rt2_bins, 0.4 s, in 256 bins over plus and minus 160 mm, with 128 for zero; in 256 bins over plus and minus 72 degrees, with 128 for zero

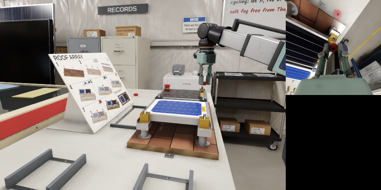R 424 500 1012, 0 0 -100, 65 -76 0, 25. Base. Camera -542 378 1157, 89 41 -22, 42 -91 0

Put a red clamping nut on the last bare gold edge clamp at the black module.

0 136 134 126 128 128 128 213 128 128 128
